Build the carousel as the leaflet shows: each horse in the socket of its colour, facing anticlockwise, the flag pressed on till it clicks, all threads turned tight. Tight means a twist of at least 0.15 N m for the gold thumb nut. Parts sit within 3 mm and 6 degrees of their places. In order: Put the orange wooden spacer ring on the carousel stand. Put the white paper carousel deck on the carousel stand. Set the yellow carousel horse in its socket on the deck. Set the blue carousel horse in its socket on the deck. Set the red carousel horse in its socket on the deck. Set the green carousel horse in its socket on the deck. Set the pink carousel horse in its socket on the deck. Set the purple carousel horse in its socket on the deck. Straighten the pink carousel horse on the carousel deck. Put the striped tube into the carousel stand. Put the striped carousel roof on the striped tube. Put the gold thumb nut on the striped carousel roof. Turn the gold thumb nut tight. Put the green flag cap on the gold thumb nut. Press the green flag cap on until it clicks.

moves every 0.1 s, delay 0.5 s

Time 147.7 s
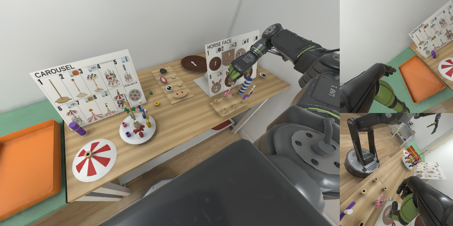C554 R583607381491599513417499445012t518528606i517566608m506543574r490540566l479539559e604553320 L357549247500600500547500412096t515512623i521394624m504394625r487393622l472396602e380555175 E471554

R500508499
hold
hold
hold
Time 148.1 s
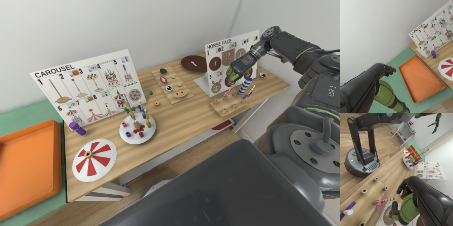C554 R583612381491599514416500445012t518528606i517566608m506543574r490540566l479539559e604554319 L357549247500600500547500412096t515512623i521394624m504394625r487393622l472396602e380555175 E471554

hold
Rt500505500i501495500
hold
Ri501495500
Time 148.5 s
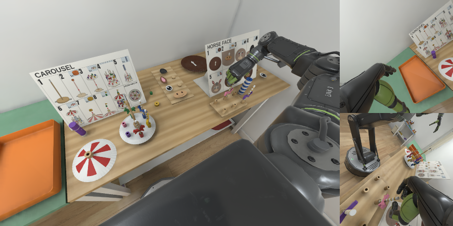C554 R583614381491599514416500445012t518528606i517566608m506543574r490540566l479539559e604555320 L357549247500600500547500412096t515512623i521394624m504394625r487393622l472396602e380555175 E471554

Ri500495500
Rt499501500i500495500
Rt499502500i500495500
Rt500503500i501495500
Rt500504500i500495500
Rt500500499i500499499
